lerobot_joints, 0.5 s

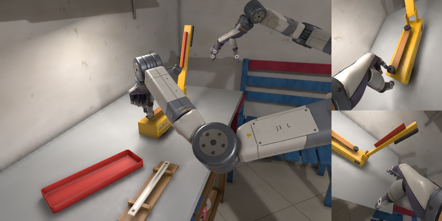R joints 93 62 -70 113 -108 87 -131, 545 -271 223, 0 0 -100, 100 0 0, 96, tips 15 -12 123, 21 106 124, 4 106 125, -13 107 122, -28 104 102. L joints 66 24 -42 72 61 -79 -9, 696 143 102, 0 0 -100, -76 64 0, 28, tips 15 -17 124, 15 -77 126, 6 -43 74, -10 -40 66, -21 -39 60. Torso joints 586. Base. Camera 225 806 475, 46 -78 -41, -87 -50 -3
{"right_j1.pos": 93.4, "right_j2.pos": 61.7, "right_j3.pos": -70.2, "right_j4.pos": 112.9, "right_j5.pos": -108.1, "right_j6.pos": 86.6, "right_j7.pos": -131.0, "right_grip.pos": 100, "right_thumb_x.pos": 15.0, "right_thumb_y.pos": -12.0, "right_thumb_z.pos": 123.1, "right_index_x.pos": 21.1, "right_index_y.pos": 105.6, "right_index_z.pos": 124.2, "right_middle_x.pos": 4.0, "right_middle_y.pos": 106.3, "right_middle_z.pos": 125.3, "right_ring_x.pos": -12.5, "right_ring_y.pos": 106.7, "right_ring_z.pos": 121.6, "right_little_x.pos": -28.1, "right_little_y.pos": 104.4, "right_little_z.pos": 102.2, "left_j1.pos": 65.7, "left_j2.pos": 24.5, "left_j3.pos": -41.5, "left_j4.pos": 72.4, "left_j5.pos": 60.5, "left_j6.pos": -78.9, "left_j7.pos": -9.4, "left_grip.pos": 29, "left_thumb_x.pos": 15.2, "left_thumb_y.pos": -17.3, "left_thumb_z.pos": 124.0, "left_index_x.pos": 15.4, "left_index_y.pos": -76.6, "left_index_z.pos": 125.6, "left_middle_x.pos": 6.1, "left_middle_y.pos": -43.2, "left_middle_z.pos": 74.1, "left_ring_x.pos": -9.7, "left_ring_y.pos": -40.2, "left_ring_z.pos": 66.5, "left_little_x.pos": -21.2, "left_little_y.pos": -39.0, "left_little_z.pos": 59.9, "t1.pos": 585.6, "forward.pos": 0.0, "left.pos": 0.0, "turn_left.pos": 0.0}

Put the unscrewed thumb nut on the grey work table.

{"right_j1.pos": 93.3, "right_j2.pos": 61.8, "right_j3.pos": -70.2, "right_j4.pos": 112.9, "right_j5.pos": -108.0, "right_j6.pos": 86.5, "right_j7.pos": -131.1, "right_grip.pos": 100, "right_thumb_x.pos": 14.9, "right_thumb_y.pos": -12.0, "right_thumb_z.pos": 123.1, "right_index_x.pos": 21.1, "right_index_y.pos": 105.6, "right_index_z.pos": 124.2, "right_middle_x.pos": 3.9, "right_middle_y.pos": 106.3, "right_middle_z.pos": 125.3, "right_ring_x.pos": -12.6, "right_ring_y.pos": 106.7, "right_ring_z.pos": 121.6, "right_little_x.pos": -28.1, "right_little_y.pos": 104.3, "right_little_z.pos": 102.2, "left_j1.pos": 70.4, "left_j2.pos": 19.0, "left_j3.pos": -41.0, "left_j4.pos": 57.5, "left_j5.pos": 73.4, "left_j6.pos": -83.7, "left_j7.pos": -39.9, "left_grip.pos": 28, "left_thumb_x.pos": 15.2, "left_thumb_y.pos": -17.0, "left_thumb_z.pos": 124.2, "left_index_x.pos": 15.3, "left_index_y.pos": -75.9, "left_index_z.pos": 125.4, "left_middle_x.pos": 6.9, "left_middle_y.pos": -43.3, "left_middle_z.pos": 74.4, "left_ring_x.pos": -10.6, "left_ring_y.pos": -40.3, "left_ring_z.pos": 66.0, "left_little_x.pos": -21.4, "left_little_y.pos": -39.0, "left_little_z.pos": 59.4, "t1.pos": 585.6, "forward.pos": -0.1, "left.pos": 0.0, "turn_left.pos": 0.0}
